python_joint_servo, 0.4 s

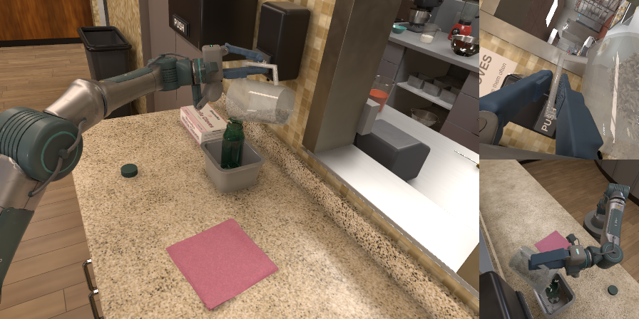R joints -39 39 56 -101 61 3, 780 326 381, 92 -36 12, 7 -17 -98, 13. Torso joints 19. Camera 304 -372 668, 44 69 -57, 87 -48 9
arm.servo_j([-0.675, 0.675, 0.986, -1.766, 1.069, 0.046])
arm.gripper.move(0.013)
torso.move(0.019)

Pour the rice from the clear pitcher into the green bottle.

arm.servo_j([-0.665, 0.564, 1.330, -2.132, 1.204, 0.670])
arm.gripper.move(0.000)
